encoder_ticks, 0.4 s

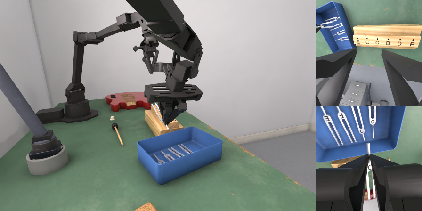R joints 42 10 99 25 62 -61, 332 -128 129, -11 39 -91, -99 -6 9, 3. L joints 47 20 59 9 90 37, 375 92 255, 3 -25 -97, 19 95 -24, 40. Camera 152 -547 302, 34 90 -27, 93 -36 -4
2521,2160,3177,2328,2755,1356,3,2578,2270,2715,2148,3074,2468,40

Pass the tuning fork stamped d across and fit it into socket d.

2533,2201,3158,2494,2573,1241,0,2535,2257,2801,2292,2915,2304,40
